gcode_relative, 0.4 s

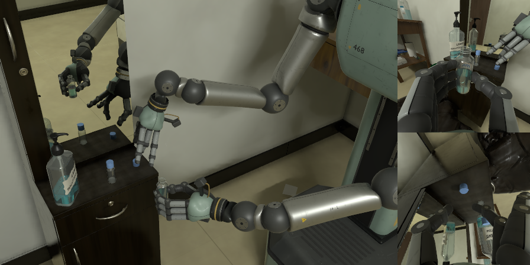R 629 -409 81, 41 -12 -90, 29 96 1, 36, tips 0 -30 145, 23 99 132, 0 24 146, -23 102 130. L 674 -160 93, 56 -82 -9, -83 -56 -3, 24, tips 0 22 144, 23 -20 146, 0 -20 146, -23 -20 146. Camera 1048 550 896, -45 -67 -59, -84 54 3

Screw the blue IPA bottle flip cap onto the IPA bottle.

T1 G91 G1 X1.5 Y-0.2 Z-8.0 A0.1 B0.1 C-0.6 S35.2
T1 M100 (thumb) 0.0 0.3 -0.1
T1 M100 (index) 0.0 0.4 -0.6
T1 M100 (middle) 0.0 -0.7 0.0
T1 M100 (ring) 0.0 1.1 -2.0
T2 G91 G1 X12.2 Y1.8 Z-1.9 A0.0 B0.1 C1.2 S9.5
